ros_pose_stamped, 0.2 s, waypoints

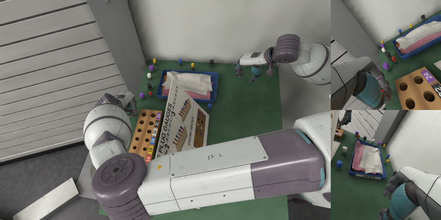R 443 -101 87, 0 -1 -100, 100 9 0, 36, tips 21 29 154, 30 86 154, 6 86 154. L 729 388 53, -1 0 -100, -68 73 0, 0, tips 22 -47 152, 30 -61 153, 6 -71 155. Base. Camera 122 564 945, 47 -27 -84, -68 -72 -14
right_pose: {position: {x: 0.4426, y: -0.1010, z: 0.0875}, orientation: {x: 0.676, y: 0.737, z: -0.005, w: 0.003}}
right_gripper: {position: 0.0364}
right_thumb: {thumb_x: 0.0215, thumb_y: 0.0294, thumb_z: 0.1536}
right_index: {index_x: 0.0297, index_y: 0.0863, index_z: 0.1545}
right_middle: {middle_x: 0.0056, middle_y: 0.0862, middle_z: 0.1545}
left_pose: {position: {x: 0.7292, y: 0.3876, z: 0.0525}, orientation: {x: 0.367, y: -0.930, z: -0.001, w: 0.003}}
left_gripper: {position: 0.0000}
left_thumb: {thumb_x: 0.0218, thumb_y: -0.0474, thumb_z: 0.1521}
left_index: {index_x: 0.0297, index_y: -0.0606, index_z: 0.1531}
left_middle: {middle_x: 0.0055, middle_y: -0.0709, middle_z: 0.1548}
base: {forward: 0.0000, left: 0.0000, turn_left: 0.000}

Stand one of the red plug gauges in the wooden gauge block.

right_pose: {position: {x: 0.4424, y: -0.1012, z: 0.0876}, orientation: {x: 0.676, y: 0.737, z: -0.005, w: 0.003}}
right_thumb: {thumb_x: 0.0217, thumb_y: 0.0293, thumb_z: 0.1531}
right_index: {index_x: 0.0296, index_y: 0.0864, index_z: 0.1545}
right_middle: {middle_x: 0.0059, middle_y: 0.0859, middle_z: 0.1545}
left_pose: {position: {x: 0.7254, y: 0.3909, z: 0.0815}, orientation: {x: 0.367, y: -0.930, z: -0.002, w: 0.004}}
left_thumb: {thumb_x: 0.0239, thumb_y: -0.0645, thumb_z: 0.1460}
left_index: {index_x: 0.0287, index_y: -0.0505, index_z: 0.1491}
left_middle: {middle_x: 0.0064, middle_y: -0.0609, middle_z: 0.1507}
base: {forward: 0.0001, left: 0.0000, turn_left: 0.000}
